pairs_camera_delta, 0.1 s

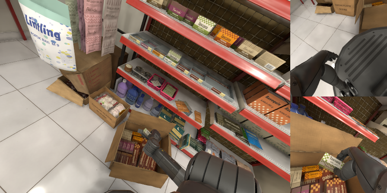R 35 294 781, -31 45 84, 68 -51 52, 23, tips 15 30 124, 24 68 125, 7 68 124, -10 43 56, -22 42 51. L -312 623 353, 0 78 62, 51 53 -67, 96, tips 15 12 123, 21 -106 124, 4 -106 125, -13 -107 122, -28 -104 102. Base. Head -48 29. Camera 1051, 34 -63 -69

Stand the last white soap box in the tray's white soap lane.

R: position x=+6 y=-55 z=-37 rotation rx=+5.3 ry=-4.5 rz=-1.9 grip=-15 thumb thumb_x=+5 thumb_y=+38 thumb_z=-18 index index_x=-3 index_y=-20 index_z=-6 middle middle_x=-2 middle_y=-19 middle_z=-8 ring ring_x=+0 ring_y=-1 ring_z=+0 little little_x=+1 little_y=+0 little_z=+0 | L: position x=+0 y=+0 z=+0 rotation rx=+0.0 ry=+0.0 rz=+0.0 | base forward=+0 left=+0 turn_left=+0.0
